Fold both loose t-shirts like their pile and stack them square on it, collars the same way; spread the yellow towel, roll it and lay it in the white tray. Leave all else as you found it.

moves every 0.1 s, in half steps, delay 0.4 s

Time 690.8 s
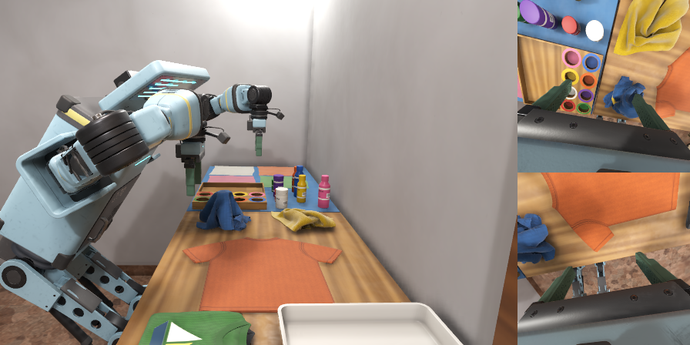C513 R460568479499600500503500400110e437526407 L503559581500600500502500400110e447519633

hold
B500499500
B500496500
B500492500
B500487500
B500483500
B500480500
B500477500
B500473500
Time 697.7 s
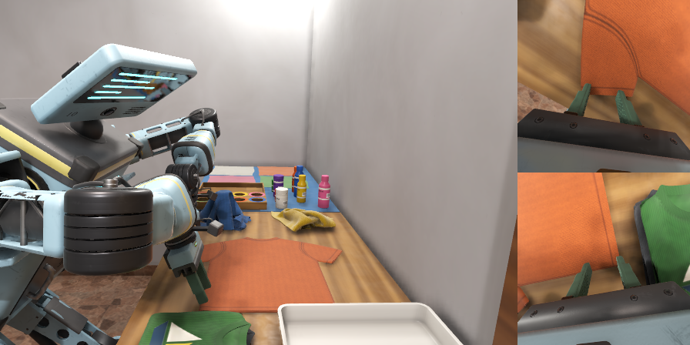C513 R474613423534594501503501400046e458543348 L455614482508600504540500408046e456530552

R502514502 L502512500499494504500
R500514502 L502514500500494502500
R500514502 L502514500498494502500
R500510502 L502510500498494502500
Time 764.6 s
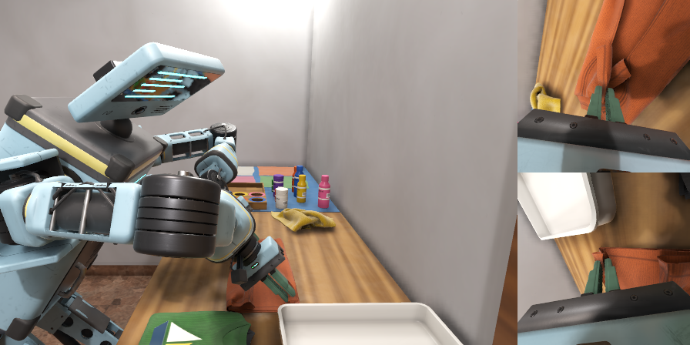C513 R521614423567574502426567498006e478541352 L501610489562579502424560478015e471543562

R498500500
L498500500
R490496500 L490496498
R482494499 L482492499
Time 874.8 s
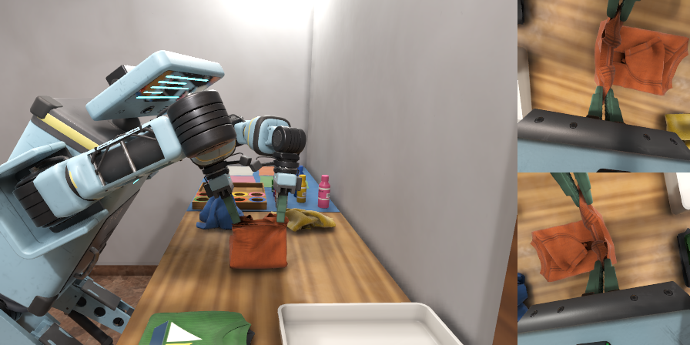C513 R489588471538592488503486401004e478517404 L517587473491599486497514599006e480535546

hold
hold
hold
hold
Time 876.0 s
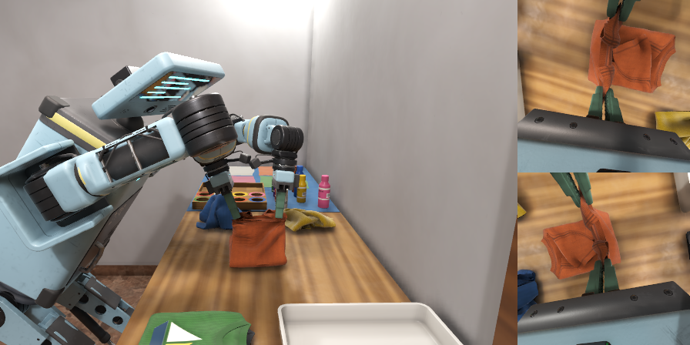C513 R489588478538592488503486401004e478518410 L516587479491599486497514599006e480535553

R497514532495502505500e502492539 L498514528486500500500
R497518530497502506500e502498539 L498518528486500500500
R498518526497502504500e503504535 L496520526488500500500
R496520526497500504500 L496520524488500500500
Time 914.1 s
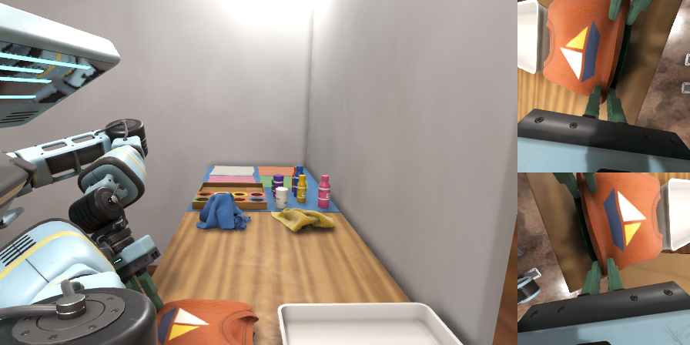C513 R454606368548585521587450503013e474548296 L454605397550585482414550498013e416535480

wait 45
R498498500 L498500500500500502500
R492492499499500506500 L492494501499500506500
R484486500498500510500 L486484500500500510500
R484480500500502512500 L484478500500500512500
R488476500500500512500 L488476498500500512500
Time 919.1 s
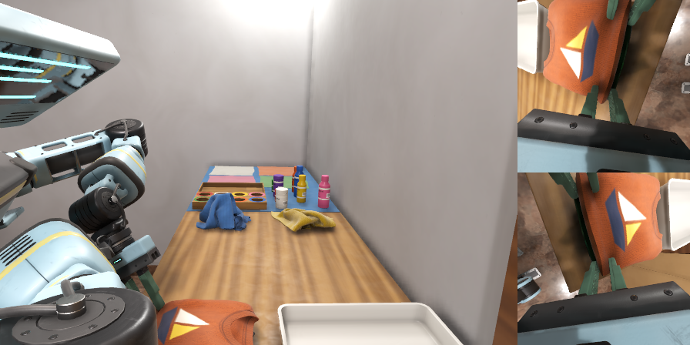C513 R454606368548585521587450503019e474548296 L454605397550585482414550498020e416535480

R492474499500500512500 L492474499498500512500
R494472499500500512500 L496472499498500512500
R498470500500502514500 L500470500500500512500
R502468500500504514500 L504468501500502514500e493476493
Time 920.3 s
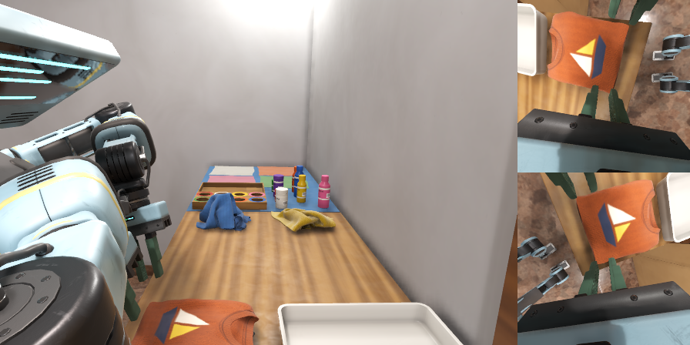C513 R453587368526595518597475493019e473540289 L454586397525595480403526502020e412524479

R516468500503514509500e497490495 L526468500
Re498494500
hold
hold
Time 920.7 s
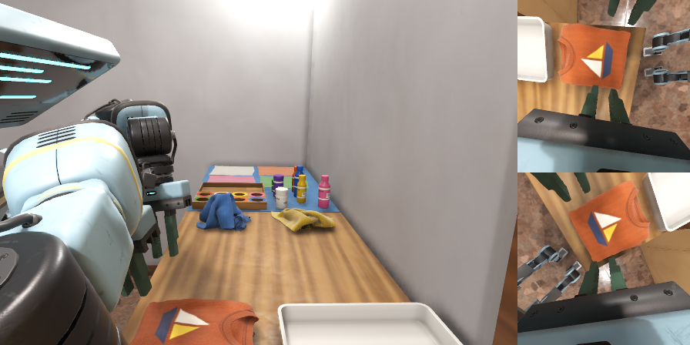C513 R458576369518597517596486476019e471535287 L461575397513597479402516512020e414522476

hold
hold
hold
L502502502
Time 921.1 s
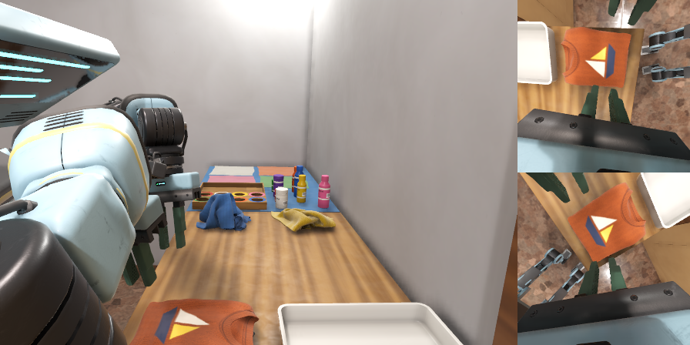C513 R459573369516597517595489472019e471534286 L463573397511597479402514514020e416521474

hold
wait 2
B500501500
B501502500
B501504499
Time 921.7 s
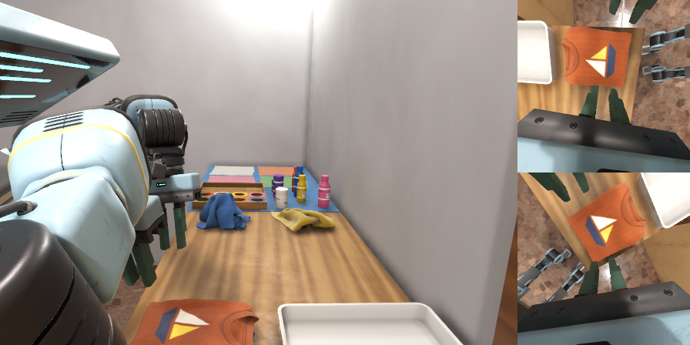C513 R459573369517597517595489472019e471534286 L464573397511597479402514514020e416522474

B501506498
B502508498
B502511498
B503513497
B503515497
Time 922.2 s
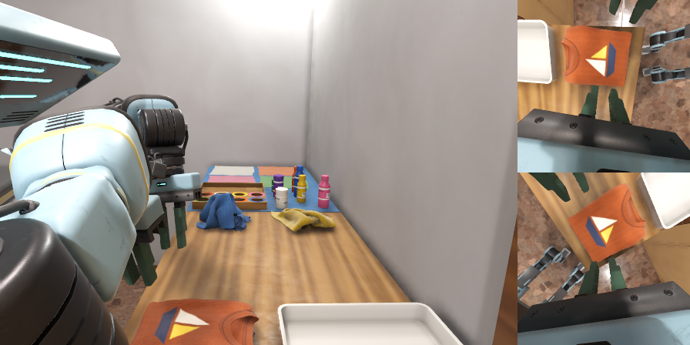C513 R459573369517597517595489472019e471534287 L464573398511597479402514514020e416522475

B503516496
B504518496
B505520495
R502500502 B505522495
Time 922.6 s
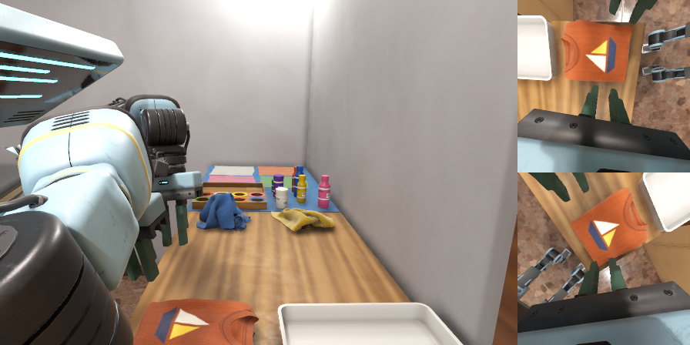C513 R459573373517597517595489471019e470534290 L464573401511597479402514515020e416522479

L500500500 B505524495
B505525494
B506527494
B506529493
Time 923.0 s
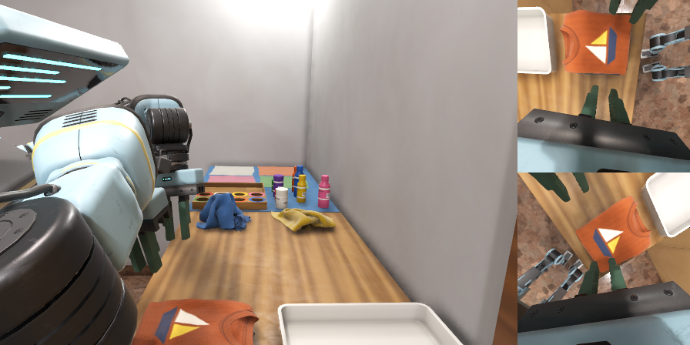C513 R459573380517597517595489470019e469534297 L464573408511597479402514516020e417522486

B507531493
B507532493
B507533493
B507534492
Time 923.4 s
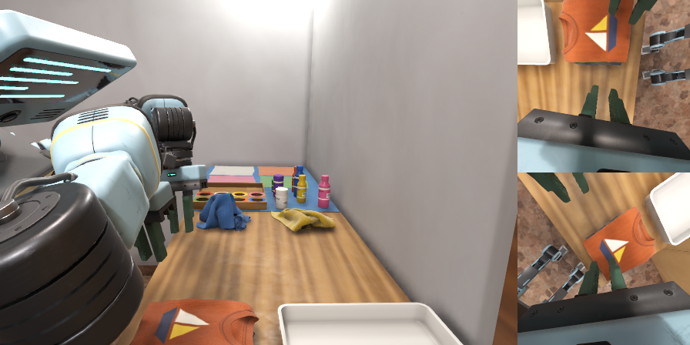C513 R458573389517597517594489469019e467534306 L464573417510597479403514518020e419522496

B508534492
B508536492
B508537491
B508538491
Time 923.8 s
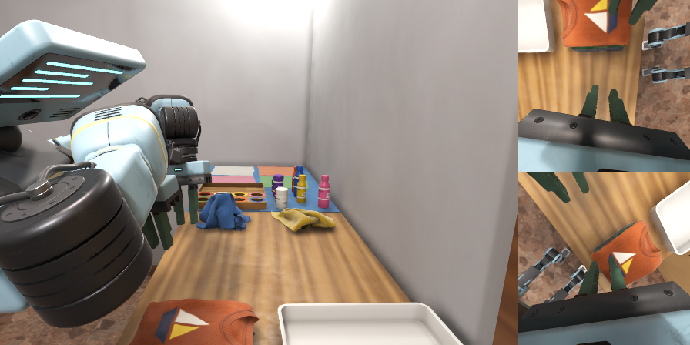C513 R458573401518597516594489467019e465534318 L464573429510597479403514520020e421522509

B509539491
R500500500 B509539491
B509540491
B508540491
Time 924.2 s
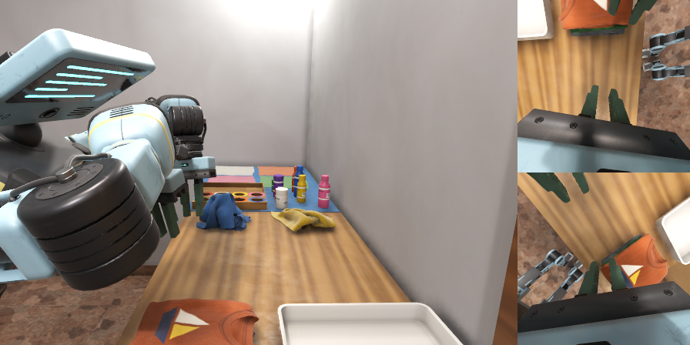C513 R458573414518597516593489464019e463534331 L465573442509597478404514522020e424522523

B508540491
B509540491
B509541491
B509541491
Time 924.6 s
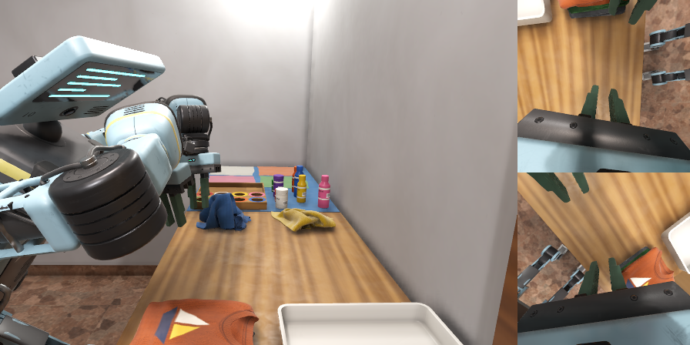C513 R459573429518597515592489462019e461534345 L466573456509597478404514525020e427522538

B509541491
B509540491
B509539491
B509539491
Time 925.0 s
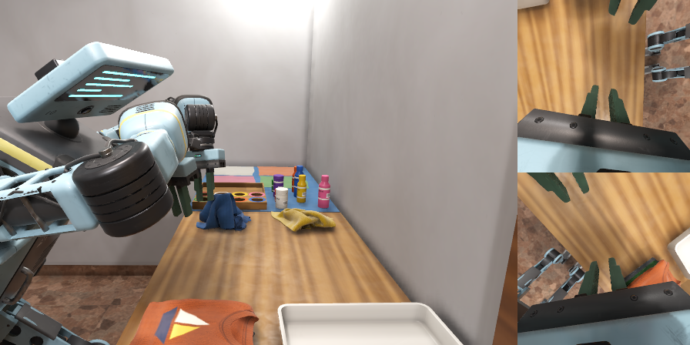C513 R460573444519597515591489459019e459534360 L468573471508597478405514528020e431522554

B508539491
B508538491
B508537491
B508536492
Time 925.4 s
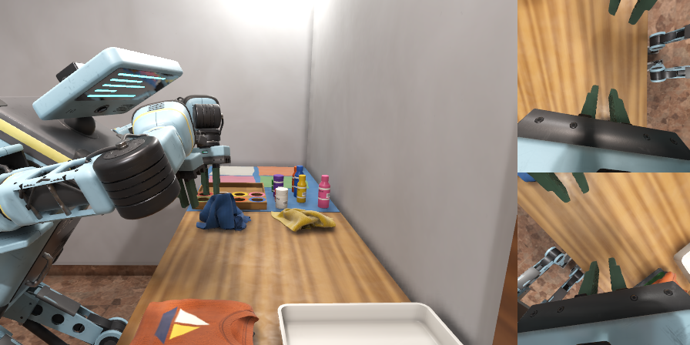C513 R461573459519597514589489457019e458534376 L470573486507597478406514530020e435522570

B508535492
B508534492
B507533492
B507532493
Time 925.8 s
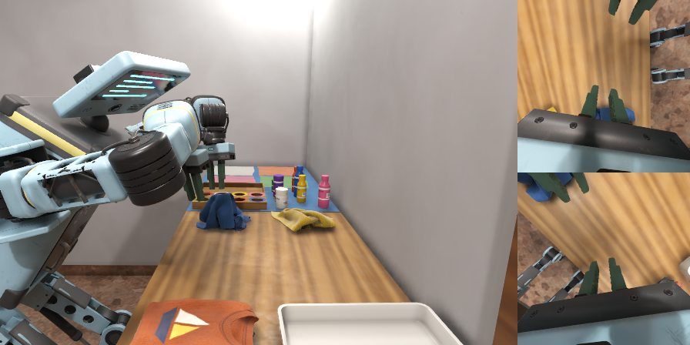C513 R463573473520597514588489454019e458534390 L472573500507597478407514533020e440522585

B506530494
B506528494
B506527494
B506525494
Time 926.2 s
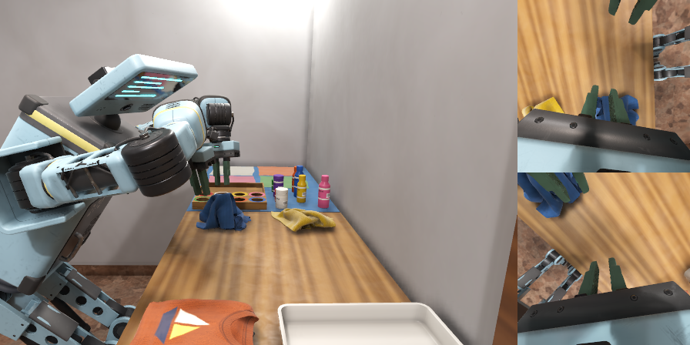C513 R465573486520597513587489452019e458534403 L475573512506597477407514535020e444522598

B505524494
B505522495
B504520495
B504518496
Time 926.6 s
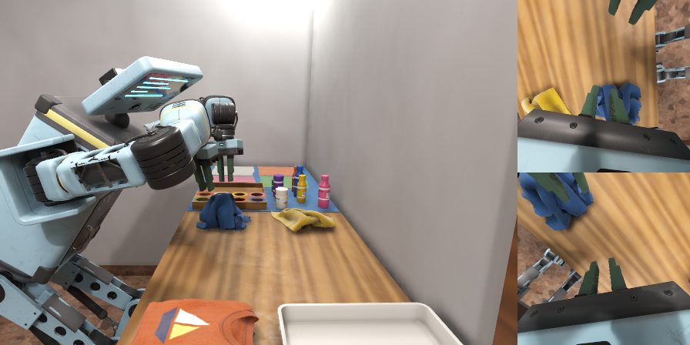C513 R466573496520597513586489451019e458534413 L477573523506597477408514537020e448522609

B503517496
B503515497
B503512497
B502510498
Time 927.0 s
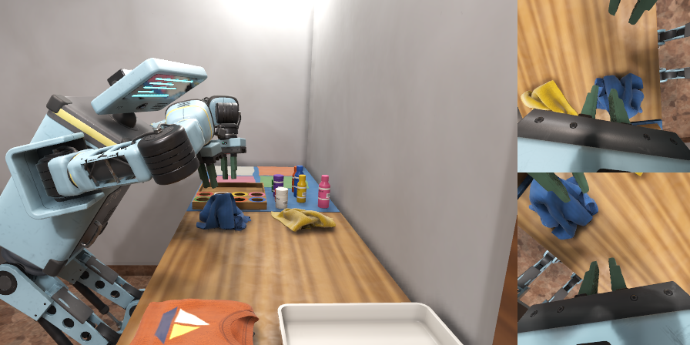C513 R468573505520597512585489449019e458534422 L479573531505597477409514538020e452522617

B502508498
B501506499
B501504499
hold
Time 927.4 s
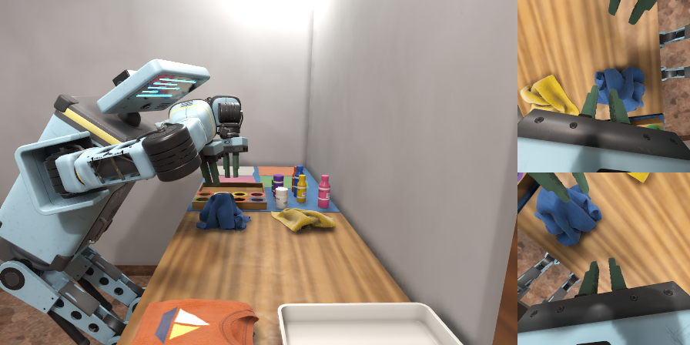C513 R469573510520597512585489448019e458534427 L480573536505597477409514539020e454522623

hold
hold
hold
hold
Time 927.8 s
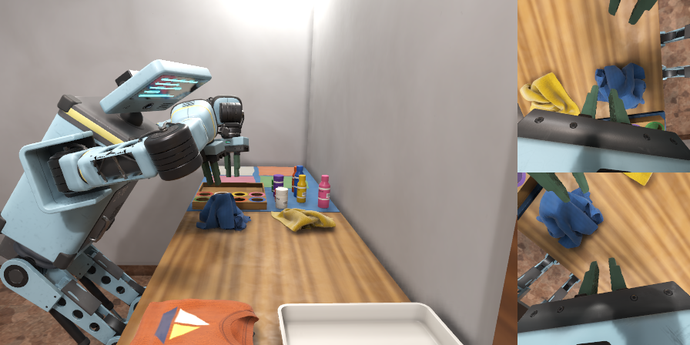C513 R469573512520597512585489448019e458534430 L481573539505597477409514540020e455522625

R514500502499508506504 L493496519504496501503
R528500504497518510509 L484492536508490503506
R533502509496522512500 L483492546510488503500
R530502515496520512503 L485492546510488503504
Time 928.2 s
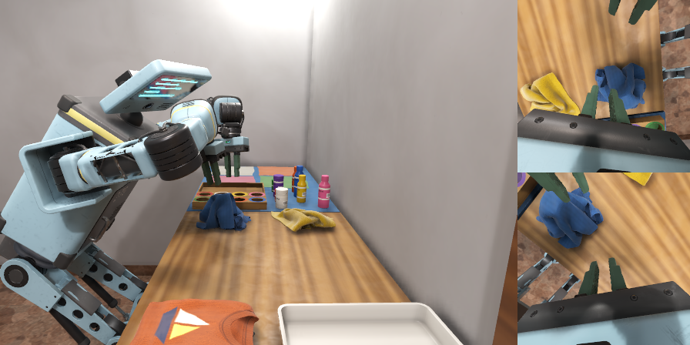C513 R469573512521597512585489448019e458534430 L481573538505597477409514540020e455522625

R528502514496520512500 L485492544510488503500
R528504518496522512504 L483492546511488506503
R527504520496522512500 L483494546511488506500
R527504522496520512505 L485494546510488503503e488508524
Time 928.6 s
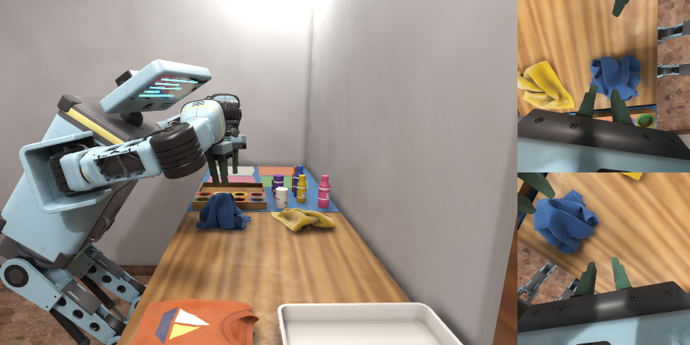C513 R475574514515599508578493438031e460534433 L478571546505598483407510534030e452520629

R527504524496520512500 L487496549510488503500
R524506526496520512500 L488496549510488503504
R521506532496522514500 L488496549510488503500
R523506538496522512500 L487498549510488503500
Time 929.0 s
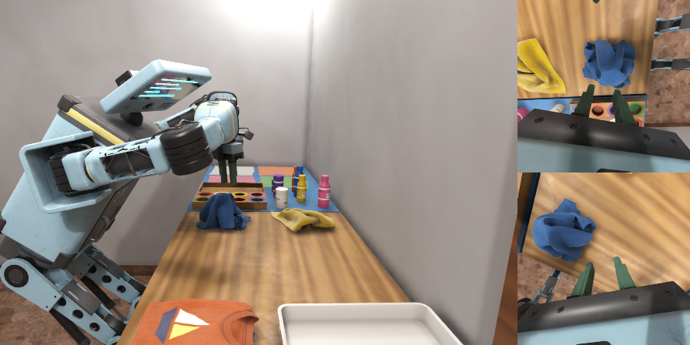C513 R481574518507600503568498426040e463533440 L474570556503600491404505526036e449519634

R523506546496522512500 L488500549504490503500
R522508554498524512500 L488500551498492502500
R523510560498524512500 L490500551496492501500e462512547
R521510564496522512500 L490500551494492501500e459512546
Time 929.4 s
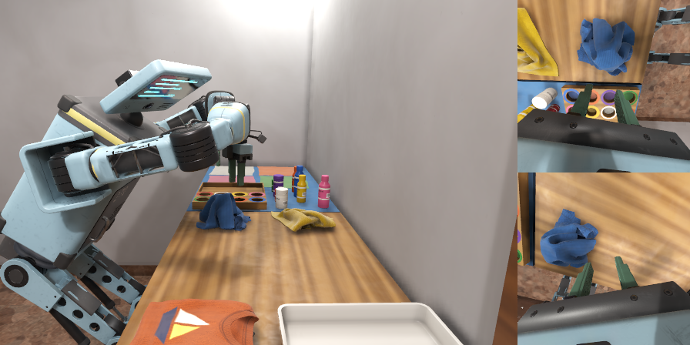C513 R486576524497600499555501417040e466534450 L472569566501600498401501517040e445520640

R517512561496522512500 L490500551494494501500
R516514557498522512500 L490502553494494501500
R511516548498524512500 L490502553494492501500
R506518541498522512500 L492500555494492499500
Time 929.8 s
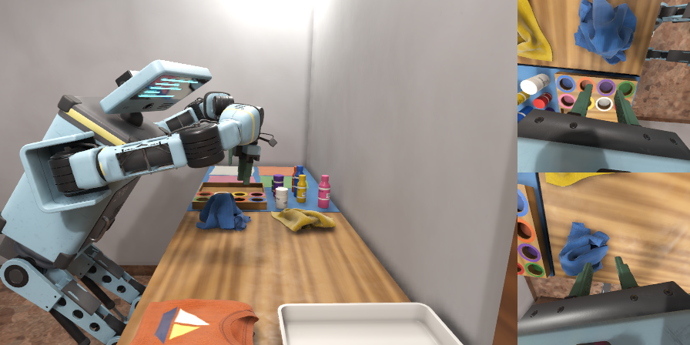C513 R491578536487599498539503408040e468535465 L469569577500600496401500511040e439523649

R503520533497518508500 L492500555494492499500
R500526526497514506500 L492500553496492501500
R499532522497512504500 L494500554496492501500
R499538520497510504500 L496500552494494501500
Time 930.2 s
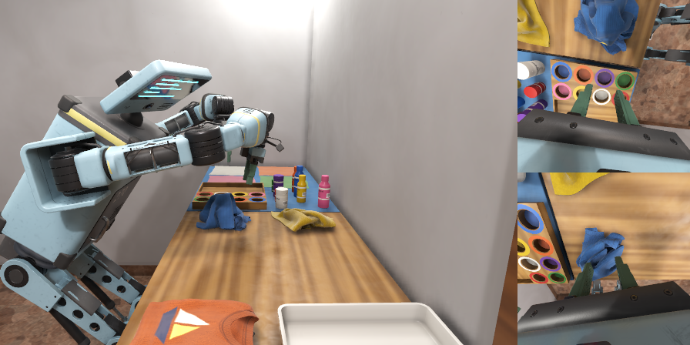C513 R494581548478597499523504403040e467537481 L467569589500600491400500505040e430528658

R497544520497510504500 L497500534
R493550517497510506500 L498500512500498500500
R492552511497512506500
R491550507497512504500
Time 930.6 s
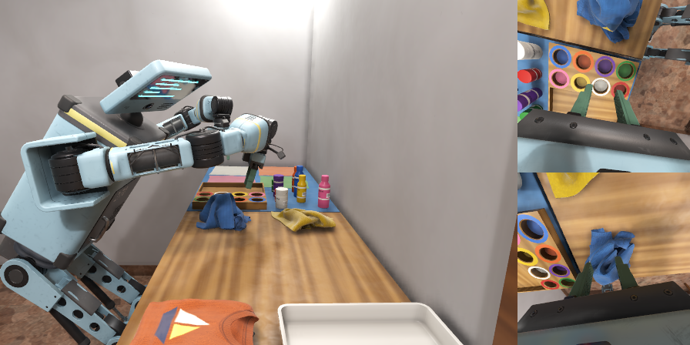C513 R494587553473596499512503401040e466541489 L466569601500599487400500499040e420533666

R493532505
hold
hold
hold
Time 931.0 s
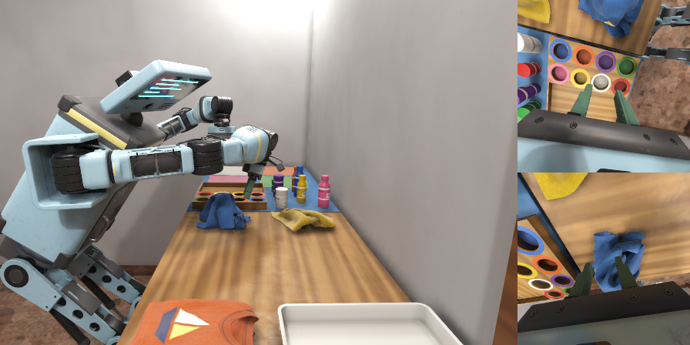C513 R492598556469595499504500400040e465547493 L466569604500599486400500498040e416536668

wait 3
L498498498
hold
L500500500
hold
R500502500498502500497
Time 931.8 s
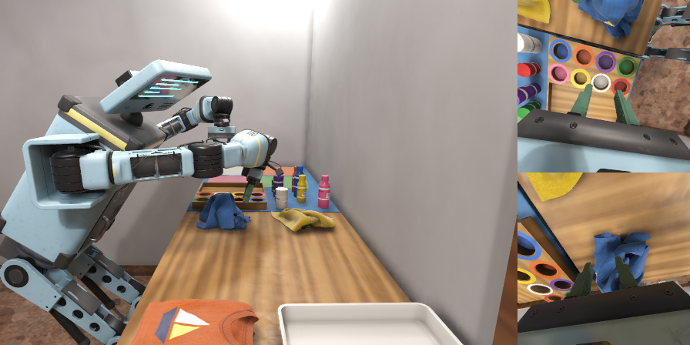C513 R491600557469595499502500400040e465549493 L466569604500599486400500498040e416536668

R500514500498506498500
R502528500496510497500
R504536499497510495500
R506536501497512495500e500506498
R504534501497512495500e500506498
R504530501497510495500
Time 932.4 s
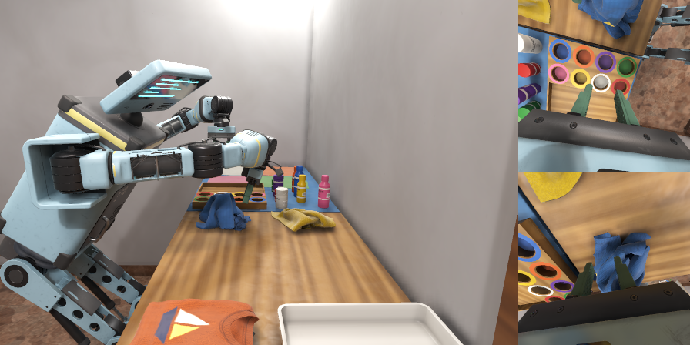C513 R491601557470595499500499400037e465550493 L465569604500599486400500498040e416535668

R502522498499506496500
hold
R502500500500502500500
hold
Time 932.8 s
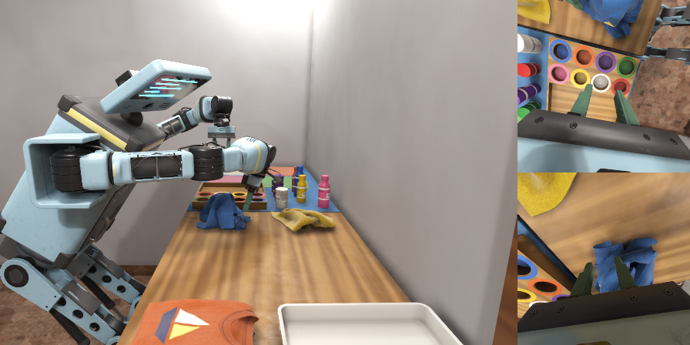C513 R492609557473596499492497400037e466552492 L465569604500599486400500498040e416535668

hold
hold
R500512500
R500524500
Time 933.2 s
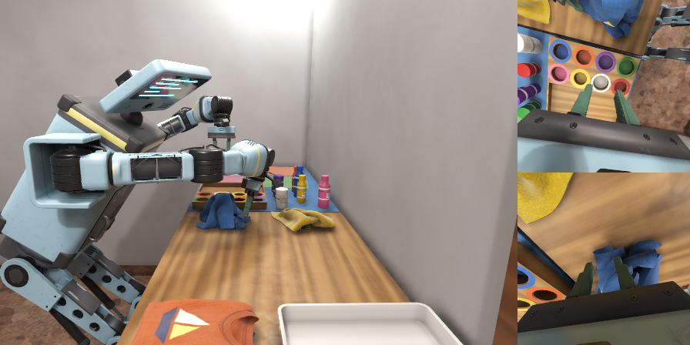C513 R493612557474597499489496401037e466553492 L465569604500599486400500498040e416535668

R500532500
R500530500
R500518500
hold
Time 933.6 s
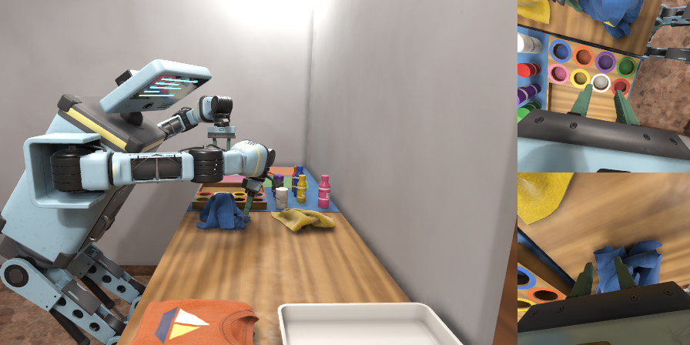C513 R493612557474597499488496401037e466554492 L465569604500599486400500498040e416535668

hold
hold
hold
hold
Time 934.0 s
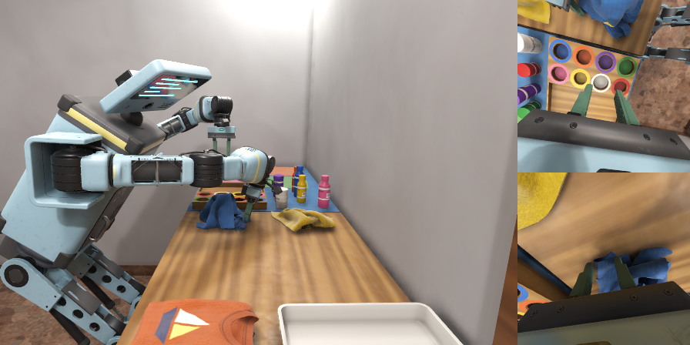C513 R493618557474597499489496401037e465557493 L465569604500599486400500498040e416535668

R500504500
R500506500
hold
hold
R500506500500500500493
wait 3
R500506500502500500494
hold
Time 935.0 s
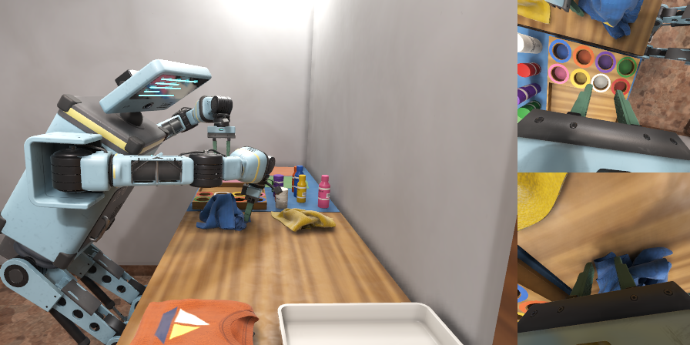C513 R493618557474597499489496401034e465557493 L465569604500599486400500498040e416535668

hold
R500506502
R500506502500500500495
hold
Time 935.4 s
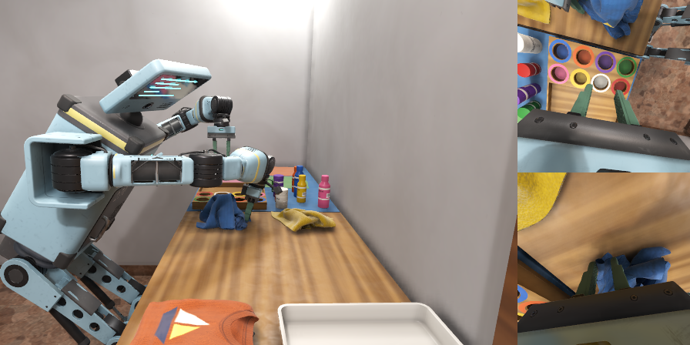C513 R493618557474597499488496401025e465557492 L465569604500599486400500498040e416535668

hold
hold
R500506502502500500494
hold
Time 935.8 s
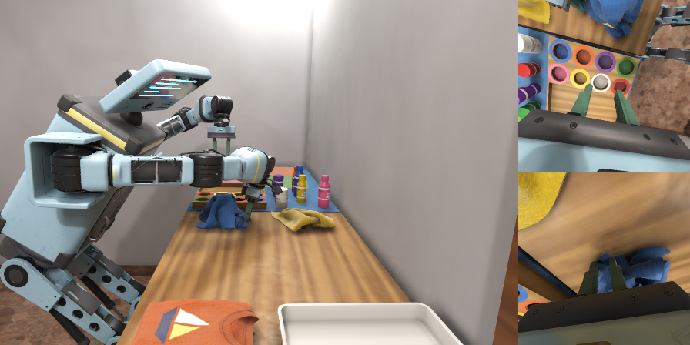C513 R493618557474597499488496401020e465557493 L465569603500599486400500498040e416535668

hold
hold
R500506500500500500495
hold
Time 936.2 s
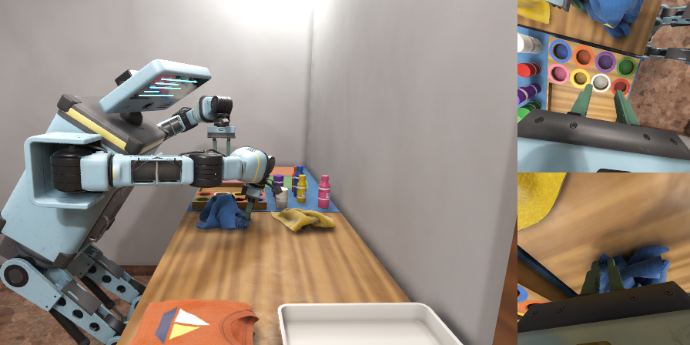C513 R493618557474597499488496401014e465557493 L465569604500599486400500498040e416535668

hold
hold
R500506502502500500497
hold
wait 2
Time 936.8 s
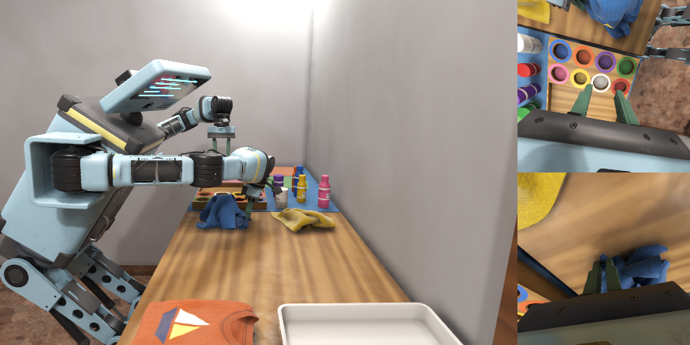C513 R493618557474597499488496401010e465557492 L465569604500599486400500498040e416535668

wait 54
R502486498498502498500
R503468494499502494500
R505454493499504492500
R505450491499504492500
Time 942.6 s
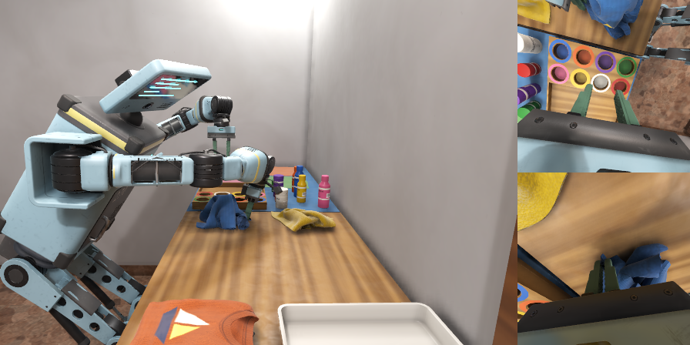C513 R493618557474597500488496401005e465557492 L465569604500599486400500498040e416535668

R506450489499504492500
R506452487499504492500
R504452484499506492500
R505450483501506492500
